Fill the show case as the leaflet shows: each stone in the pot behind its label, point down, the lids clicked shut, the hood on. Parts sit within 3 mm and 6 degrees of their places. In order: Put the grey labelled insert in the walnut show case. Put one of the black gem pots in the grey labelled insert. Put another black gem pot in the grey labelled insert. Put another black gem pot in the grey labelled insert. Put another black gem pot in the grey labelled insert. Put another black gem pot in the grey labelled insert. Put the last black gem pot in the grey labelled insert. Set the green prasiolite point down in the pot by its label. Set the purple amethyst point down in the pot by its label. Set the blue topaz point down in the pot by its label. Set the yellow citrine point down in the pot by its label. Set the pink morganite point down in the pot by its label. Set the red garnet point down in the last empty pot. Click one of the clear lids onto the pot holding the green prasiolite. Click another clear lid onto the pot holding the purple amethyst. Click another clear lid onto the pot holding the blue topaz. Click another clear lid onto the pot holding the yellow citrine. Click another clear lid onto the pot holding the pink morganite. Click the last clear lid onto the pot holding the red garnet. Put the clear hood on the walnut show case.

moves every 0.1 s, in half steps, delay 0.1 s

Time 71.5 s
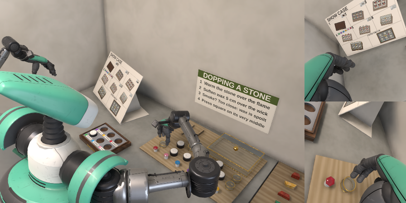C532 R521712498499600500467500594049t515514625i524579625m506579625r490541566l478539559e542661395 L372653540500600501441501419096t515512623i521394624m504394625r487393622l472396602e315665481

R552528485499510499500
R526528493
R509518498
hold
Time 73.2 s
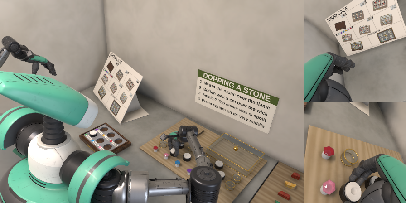C532 R531727495500600500474500596035t515520625i524570626m506571626r490541566l478539559e543666390 L372653540500600501441501419096t515512623i521394624m504394625r487393622l472396602e315665481

Rt501511498i499497499m500496498r500500498l501500498
R500496500t502517497i499495499m500493498r500500497
R500480500t501516497i499494498m500493498l501500497
R500458500i499492498m500492498r500500497
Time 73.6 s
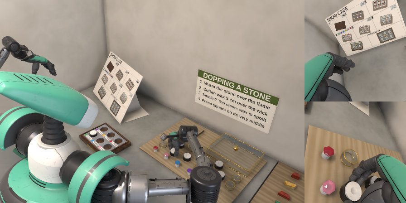C532 R531726495500600500474500596034t515522624i524570626m506571625r490541564l479539558e543666390 L373653540500600501441501419096t515512623i521394624m504394625r487393622l472396602e315665481

R499438499r500500497l500500498
R499428499r500500497l500500498
R500436500
R500452500r500500497l500501498
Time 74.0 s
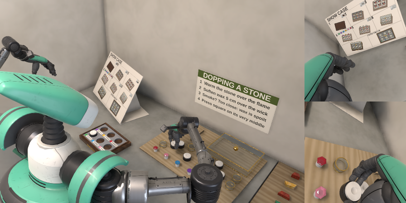C532 R531713495501600500474500597033t515522624i524570625m506571625r490541561l479540555e543663389 L372653540500600501441501419096t515512623i521394624m504394625r487393622l472396602e315665481

R500474500
Rr500501497l500501498
hold
hold
Ri499493499r499501499l500501499
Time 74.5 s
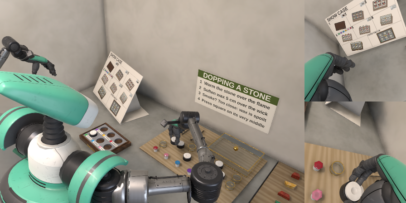C532 R531708495500600500474500596033t515522624i524570625m506571625r490541557l479541552e543661389 L372653540500600501441501419096t515512623i521394624m504394625r487393622l472396602e315665481

R499498501e500520503
Re498540504
Re496548504
Re494546505
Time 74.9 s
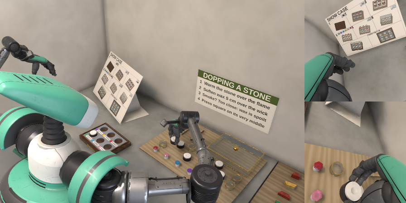C532 R531708495501600500474500596033t515522624i524570626m506571625r490542557l478542552e543665390 L372653540500600501441501419096t515512623i521394624m504394625r487393622l472396602e315665481

Re493546507
Re491548508
Re490548509
Re487550512
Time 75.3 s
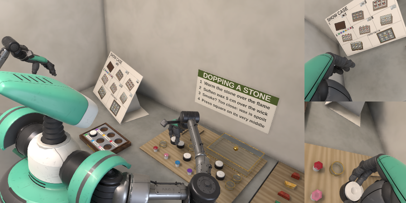C532 R531708495501600500474500597033t515522624i524570626m506571625r490542557l478542551e541675391 L372653540500600501441501419096t515512623i521394624m504394625r487393622l472396602e315665481

Re484552515
Re482548516
hold
hold
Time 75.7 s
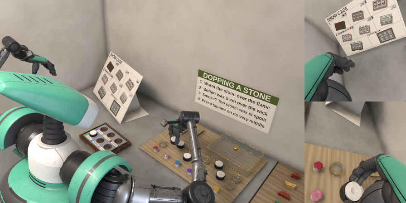C532 R531708495501600500474500597033t515522624i524570626m506571625r490542557l478542551e538686393 L372653540500600501441501419096t515512623i521394624m504394625r487393622l472396602e315665481

hold
R497500500
R484500506
R465500515
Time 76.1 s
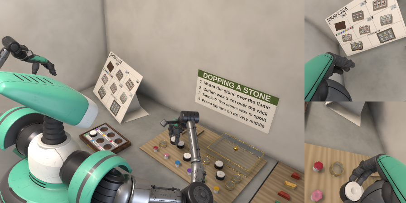C532 R530708496501600500474500597033t515522624i524570626m506571625r490542557l478542551e538686394 L373653540500600501441501419096t515512623i521394624m504394625r487393622l472396602e315665481

R444500524
R428498534
R413498539500502500500
R408498541500506500500
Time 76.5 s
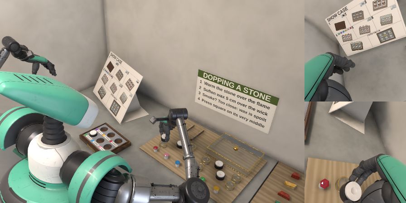C532 R518708502501600500474500597033t515522624i524570626m506571625r490542557l478542551e536688400 L372653540500600501441501419096t515512623i521394624m504394625r487393622l472396602e315665481

R406500542500506500500
R406498542500506500500
R408498541500506500500
R408500541500506500500
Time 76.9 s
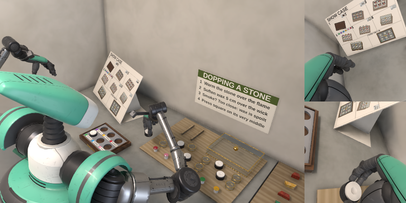C532 R497708511501600499479501598033t515522624i524570626m506571625r490542557l478542551e531689412 L372653540500600501441501419096t515512623i521394624m504394625r487393622l472396602e315665481

R406500542500506500500
R405498541503506500500
R405498541503506500500
R406500542500506500500
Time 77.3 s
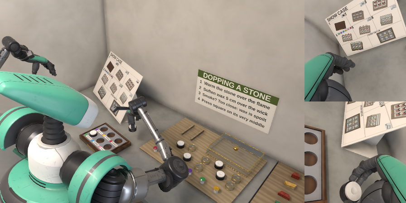C532 R477709520501600500483500599033t515522624i524570626m506571625r490542557l478542551e522690426 L372653540500600501441501419096t515512623i521394624m504394625r487393622l472396602e315665481

R406500542500506500500
R408502541500506500500
R408504541501506499500e437482550
R409510540503506500500e446464547
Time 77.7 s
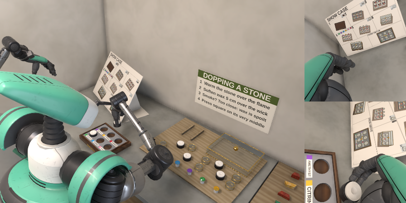C532 R457709529500600499488501599033t515522624i524570626m506571625r490542557l478542551e509688439 L372653540500600501441501419096t515512623i521394624m504394625r487393622l472396602e315665481

R419518533t500515497r500501499l500500499e457456539
R436526528500504500500e465460530
R462528518e481470518
R484528509e497482506
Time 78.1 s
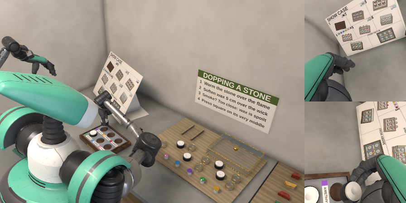C532 R441713536501600499491501600033t514522624i524570626m506571626r490543556l478542551e498680448 L372653540500600501441501419096t515512623i521394624m504394625r487393622l472396602e315665481

R497518503e504494499
R500506497501500501500e504498499
hold
hold
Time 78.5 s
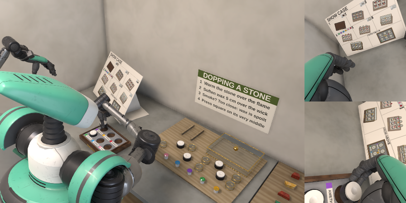C532 R440717537500600499491501600033t514522624i524570626m506571626r490543556l478542551e498677449 L373653540500600501441501419096t515512623i521394624m504394625r487393622l472396602e315665481

R501510501
R500518503e501496501
R499524501e501492501
R500522500e503494500
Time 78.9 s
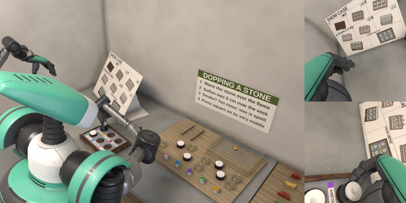C532 R440719537500600499491501600033t514522624i524570626m506571626r490543556l478542551e498677449 L372653540500600501441501419096t515512623i521394624m504394625r487393622l472396602e315665481

R500522500e503496500
R500520500e501496501
hold
Rt503515497i499493498
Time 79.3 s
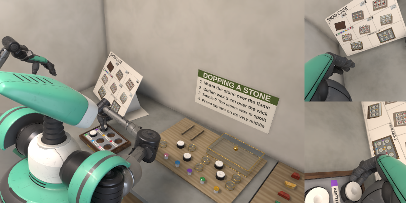C532 R440724537500600499491501600033t514522624i524570626m506571626r490543556l478542551e498676449 L372653540500600501441501419096t515512623i521394624m504394625r487393622l472396602e315665481

R501500499
hold
hold
hold
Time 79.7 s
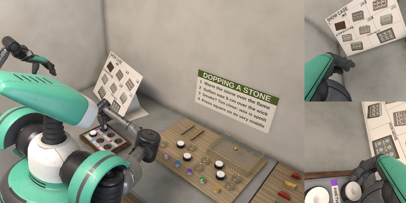C532 R440724537500600500491500600033t515522625i524570625m506571626r490543556l478542551e498676449 L372653540500600501441501419096t515512623i521394624m504394625r487393622l472396602e315665481

R500498500t500508499i500496499m500496499
R500496500t499500500i500500501m500499500
Rt500499500i500501500m500501500
Rt500499500i500502500m500502500
Rt500499500i500502500m500503500
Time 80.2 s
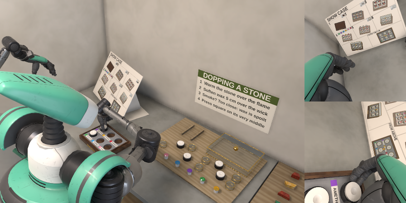C532 R440724537500600500491501600036t515520625i524571626m506572626r490543556l478542551e498676449 L372653540500600501441501419096t515512623i521394624m504394625r487393622l472396602e315665481

Rt500498500i500503500m500503500
Rt500496500i500504500m500503500
Rt500498500r500498504l501498504
R500498500t501500500i500501500m500500499r500499504l500499503
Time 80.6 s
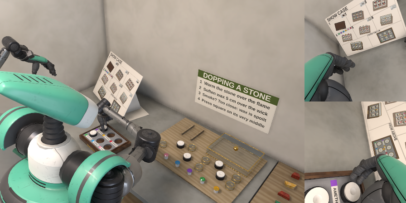C532 R440724537500600500491501600043t514517625i524575626m506575626r490543556l478542551e498676449 L372653540500600501441501419096t515512623i521394624m504394625r487393622l472396602e315665481

R500484500t501498500i500503500m500503500r500498507l501498506e503482503
R501464499m500503500e507462505
R509454498r500500504l500500503e511460501
R519454494r500500502l500500502e519474494
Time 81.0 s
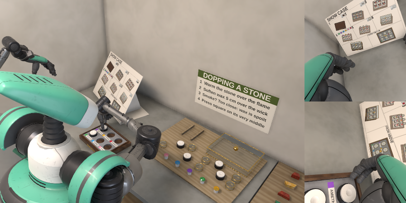C532 R440719537500600500491500600047t515516625i524578626m506578626r490540563l479539557e499672449 L372653540500600501441501419096t515512623i521394624m504394625r487393622l472396602e315665481

R544462486500494500500r500500502e540484482
R573472479500490500500e561492469
R595480476499486501500r500500501l501500501e571498456
R602488472499482501500r500500501e573502449
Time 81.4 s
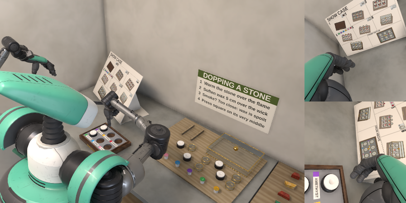C532 R452711534501600500486500599048t515515625i524578626m506579626r490540565l478539559e507668446 L372653540500600501441501419096t515512623i521394624m504394625r487393622l472396602e315665481

R605494472500482500500e568514444
R605498472500482500500e559520443
R605498472497480500500
R606500471497480500500
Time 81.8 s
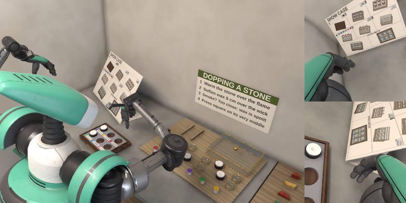C532 R474710528501600500473500596048t515515625i524578626m506579626r490540566l479539559e522670434 L372653540500600501441501419096t515512623i521394624m504394625r487393622l472396602e315665481

R606500471500482500500
R606500471500482500500
R605498472500482500500
R605500472500482500500e523500463
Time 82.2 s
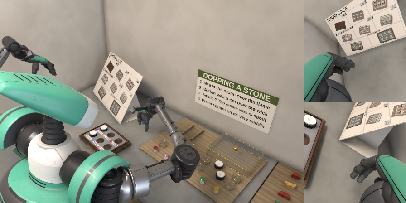C532 R497710522501600500459500591048t515515625i524578626m506579626r490540566l479539559e531672422 L372653540500600501441501419096t515512623i521394624m504394625r487393622l472396602e315665481

R605502472500480500500e518498467
R605500472500480500500
R606504471499482499500
R605508472499482499500
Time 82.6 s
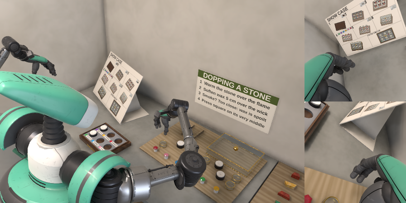C532 R519710516500600500447500585048t515515625i524578626m506579626r490540566l479539559e535673415 L372653540500600501441501419096t515512623i521394624m504394625r487393622l472396602e315665481

R593514474500484500500
R579520479500490500500
R554526485499494499500
R527528491
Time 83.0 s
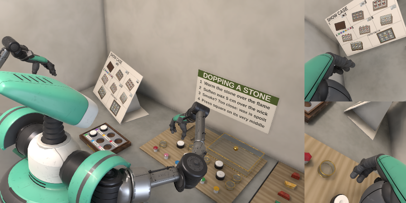C532 R538714510500600500439500579048t515515625i524578626m506579626r490540566l479539559e535674413 L373653540500600501441501419096t515512623i521394624m504394625r487393622l472396602e315665481

R510520496
hold
R500500500
hold
hold
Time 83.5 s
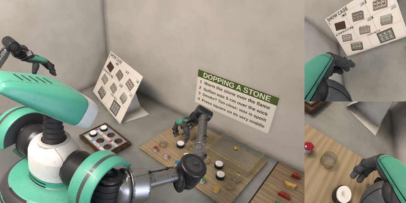C532 R540717510501600499438501579048t515515625i524578626m506579626r490540566l479539559e535675414 L372653540500600501441501419096t515512623i521394624m504394625r487393622l472396602e315665481

R500508500
R499518501
R499528501e499506499
R500534500501500501500t500502500i500498500m500498500e500508497
R501532499t500506500i500494500m500494500
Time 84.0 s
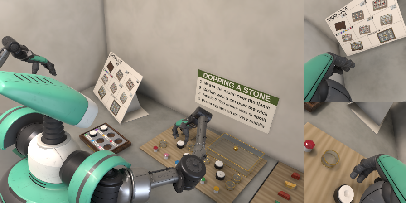C532 R540721510501600499438501579048t515515625i524578626m506579626r490540566l479539559e535676414 L372653540500600501441501419096t515512623i521394624m504394625r487393622l472396602e315665481

R500526500
R500516500t500505500i500494500m500494500
Rt500505500i500494500m500494500
Rt500500499i500497500m500494500
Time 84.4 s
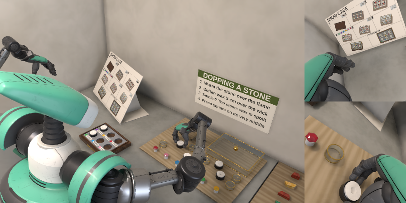C532 R540727510500600500438500579037t515520625i524572626m506573626r490540566l479539559e534678414 L373653540500600501441501419096t515512623i521394624m504394625r487393622l472396602e315665481

Rt500505499i499498499m500498499
Rt500512498i499496499m500497498r500500497l500500498
Rt501518496i499494498m500496497
R500498500t501516497m500494498r500500497l501500497
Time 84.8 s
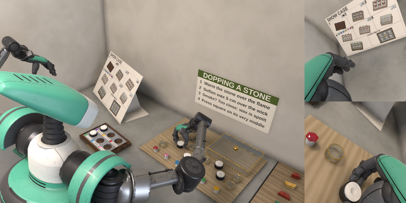C532 R540727510500600500438500579035t515521625i524570625m506570625r490540565l479539559e534678414 L372653540500600501441501419096t515512623i521394624m504394625r487393622l472396602e315665481

R500482500t501514497m500493498r500500497
R497464500t501510498i499494499m500494499l501501498
R492446500r500500497l500500498
R484436501500498500500l500500498
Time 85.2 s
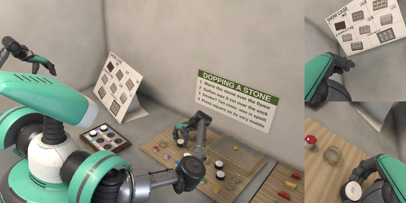C532 R540723510500600500438500578034t515522624i524570625m506571625r490540562l479540556e535677413 L373653540500600501441501419096t515512623i521394624m504394625r487393622l472396602e315665481

R459440502500492500500r500501497l500500498
R432452503500488500500
R411468503499482501500r500501497l500501498
R399478505499478501500e494492514
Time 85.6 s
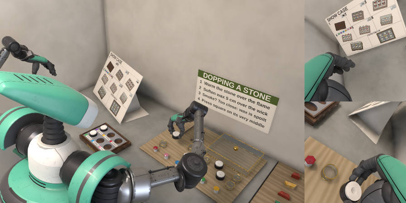C532 R532711510501600500434500575034t515522624i524570625m506571626r490541558l479540553e535674413 L373653540500600501441501419096t515512623i521394624m504394625r487393622l472396602e315665481

R394488505500476500500
R392494504500476500500t501511498m500494498r499501499l500501499
R391500505499476501500
R392500504499476501500
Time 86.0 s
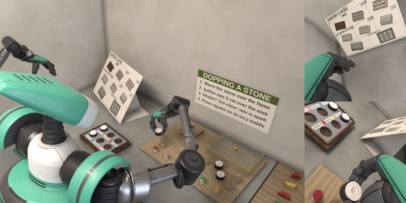C532 R510708511501600500422501563034t515522624i524570625m506571626r490542557l478541551e534673417 L372653540500600501441501419096t515512623i521394624m504394625r487393622l472396602e315665481

R392500504500476500500e479502533
R392500504501476501500e476500536
R394498505501478501500
R392498504500478500500
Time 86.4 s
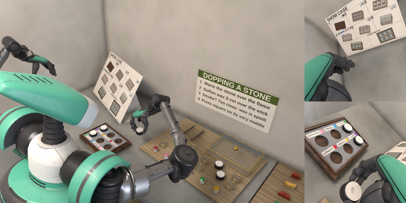C532 R486708513501600500412501548034t515522624i524570625m506571625r490542556l478542551e529674425 L372653540500600501441501419096t515512623i521394624m504394625r487393622l472396602e315665481

R392500504500476500500
R392500506500476500500
R394504505500476500500e451498547
R395508504501476501500e448498544
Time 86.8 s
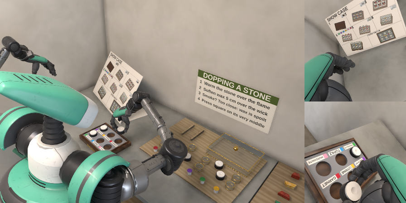C532 R463709514501600500405501532034t515522624i524570625m506571625r490542556l478542551e520675435 L372653540500600501441501419096t515512623i521394624m504394625r487393622l472396602e315665481

R405516503501482501500t501512498r500501499
R416522503501488501500t501514497i499493499m500493498
R445528502500494500500t501513498
R473530500500496500500t500511498i499495499m500494498
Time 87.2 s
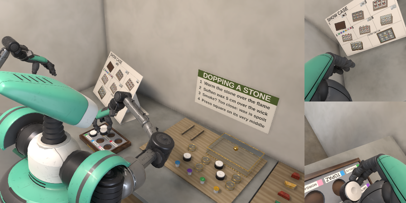C532 R442712515501600500402501519034t515522624i524570625m506571625r490543556l478542551e509675443 L372653540500600501441501419096t515512623i521394624m504394625r487393622l472396602e315665481

R492522500
hold
Rt501511498i500495499
hold
